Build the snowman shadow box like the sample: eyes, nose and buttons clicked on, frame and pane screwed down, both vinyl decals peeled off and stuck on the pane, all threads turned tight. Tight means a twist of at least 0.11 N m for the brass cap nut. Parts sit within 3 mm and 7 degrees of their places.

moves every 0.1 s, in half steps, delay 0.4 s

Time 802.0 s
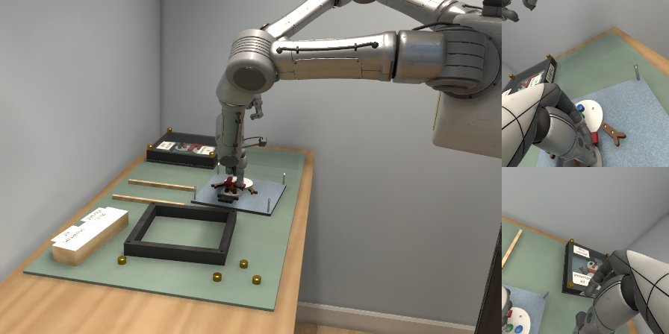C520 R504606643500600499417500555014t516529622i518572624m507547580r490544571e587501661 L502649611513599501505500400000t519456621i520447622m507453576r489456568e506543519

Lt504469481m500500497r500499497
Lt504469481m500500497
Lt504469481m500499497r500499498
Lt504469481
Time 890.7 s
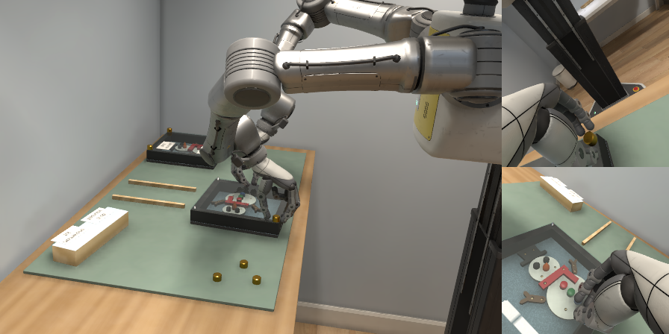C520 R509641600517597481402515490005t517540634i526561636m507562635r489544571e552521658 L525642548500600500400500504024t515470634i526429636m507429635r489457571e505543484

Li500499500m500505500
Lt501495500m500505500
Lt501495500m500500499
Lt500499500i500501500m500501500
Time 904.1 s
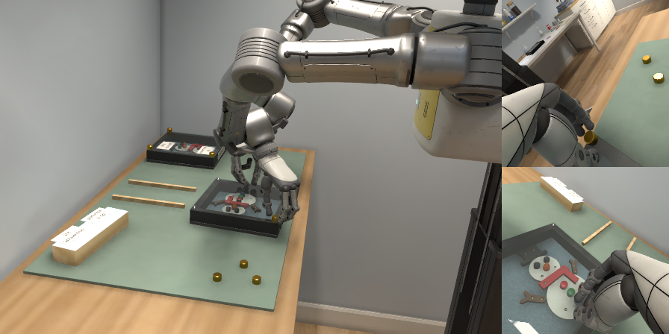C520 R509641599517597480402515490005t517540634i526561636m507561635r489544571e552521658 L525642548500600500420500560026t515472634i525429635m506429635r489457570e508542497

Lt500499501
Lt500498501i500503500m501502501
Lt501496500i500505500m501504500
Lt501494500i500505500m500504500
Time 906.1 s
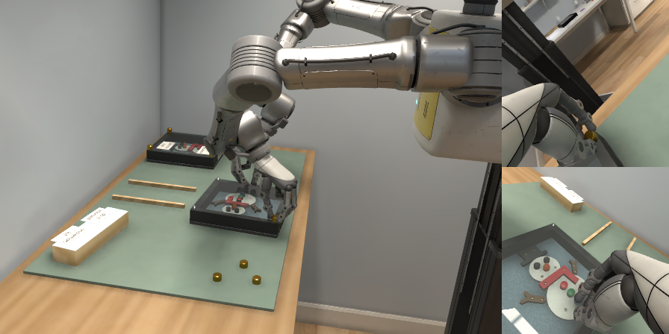C520 R509641599517597480402515490005t517540634i526561636m507561636r489544571e552521658 L525642548500600500408500539006t517460634i528434636m506442633r489456565e507543494

Rm500511505 L502500496500528500500t503470486
L502500496500528500500t502471487i495518493r500498499
L501500495500528500500t502471487
L503500494500528500500t502472487i495519492
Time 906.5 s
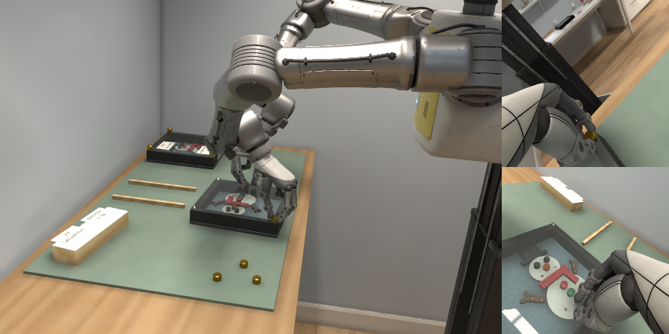C520 R509641599517597480402515490005t517540634i526561636m507561635r489544571e552521658 L525642548499600500411499546005t517460634i528434636m506442633r489455562e507543496

L502500496498530501500t502471487m501505498
L501500495497524499500t502471487i496520492m501504499
L501500495t502471487m501503499
L500500493500504500500t502471487m500502499
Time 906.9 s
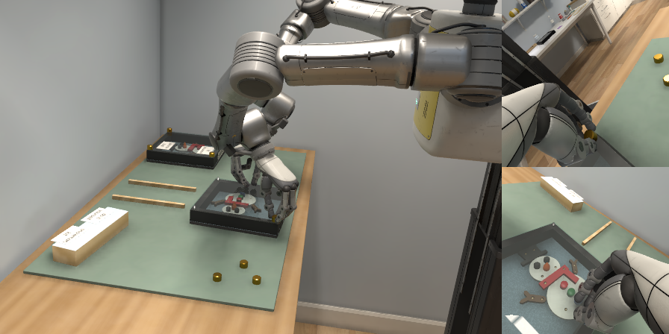C520 R509641599517597480402515490005t517540634i526561636m507561635r489544571e552521658 L525642548500600501422499563005t517459634i527434636m505443633r489453560e508541501

Lt502471487m500501499
Lt502471486i496521491m500498501
Lt501483494i498512496m500499501
L499500494t500498500i500501500m500500501
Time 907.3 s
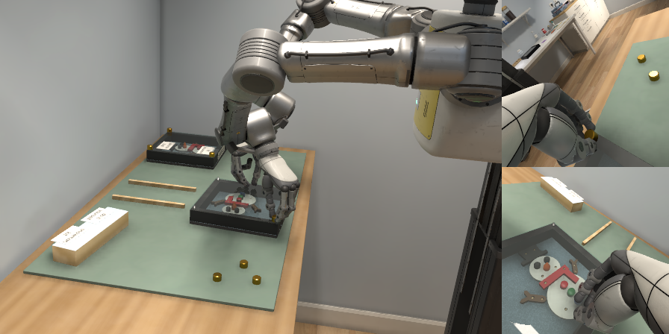C520 R509641599517597480402515490005t517540634i526561636m507562635r489544571e552521658 L525642548500600500431500572004t517459634i526433636m506446632r489453560e509541503

Rm500510506 L498498492500498500500t500501500i500499500m500499500
L499498494500492500500
L497498495498472501500t500500499i500499499m500497500
L497500495500438500500i500499500
L497502495500432500500t500503499i500496500m501493501
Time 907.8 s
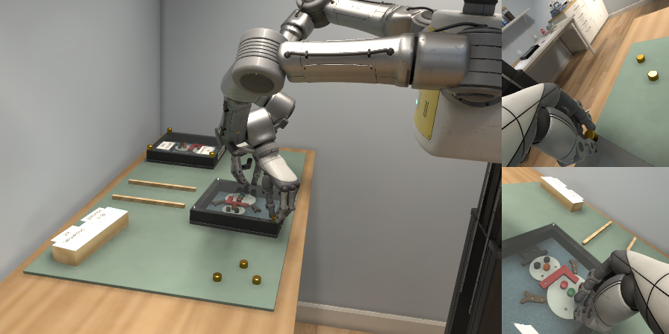C520 R509641599517597480402515490005t517540634i526561636m507562635r489544571e552521658 L525642548500600501431499572006t516462635i527432636m506447631r489453560e509541503

L497502495500462500500t499507500i499495500m501485503r500502505
Lt499508500i499497500m502482504
Rm501511505 Lt499504501i499500500m502482505r500501506
Lt499503501i500502500m501492503r500501506
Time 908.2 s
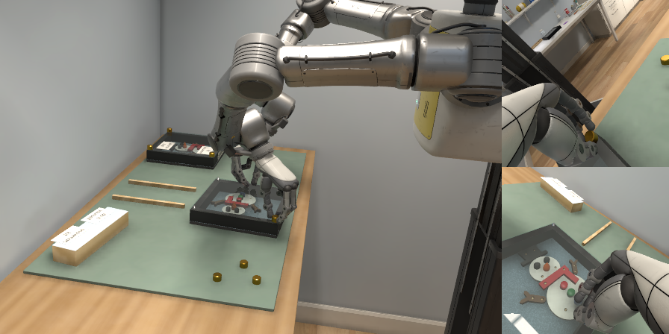C520 R509641599517597481402515490005t517540634i526561636m507561636r489544571e552521658 L525642548500600500410499543010t516463634i527430636m506444631r489453560e507543494

Rm501511504 Lt500497501i500504500m500502501r500501506
Lt501495500i500506500m499506500
Lt501495500i500506500m499507499
Rm500511505 Lt501494500i500506500m499506500
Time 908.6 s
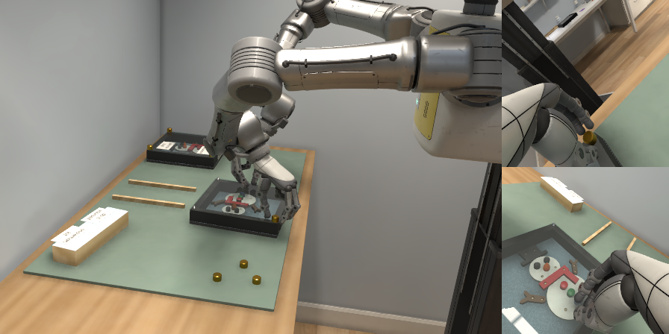C520 R509641599516597481402515490005t517540634i526561636m507561636r489544571e552521658 L525642547499600500408499539026t515468634i526428636m508425636r489455567e507543493

Lt501495500i500501500m500506500
Lt501494500m500505500
L502502499t501493499i499500499m500501499
Lt501493499
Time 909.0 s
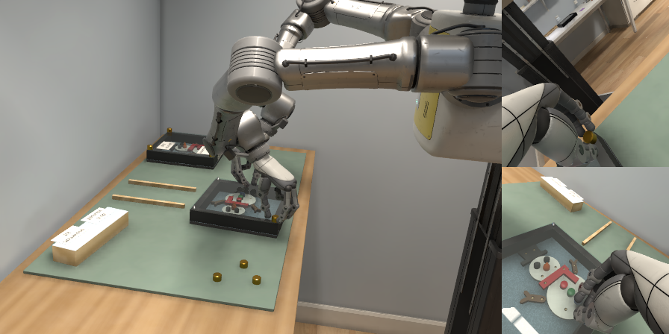C520 R509641599517597481402515490005t517540634i526561636m507561635r489544571e552521658 L525642547499600500408499539017t516465635i526433636m507432635r489456571e507543493

Lt501493498i499505499m500504498
Lt502482493i499511497m500511496r500500498
Lt503472488i498517495m499516494r500500497
Lt504468486i497518494m499516493r500500497
Lt503468486i497516494r500500497
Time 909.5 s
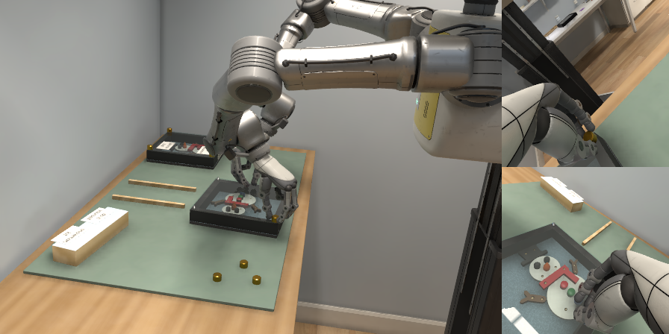C520 R509641599517597480402515490005t517540634i526561636m507561635r489544571e552521658 L525642547499600500408499539013t516462635i526432636m507434635r489456571e507543493

Lt503469486r500500497
Lt503469486r500500497
Lt503469486r500500497
Lt503469486r500499497
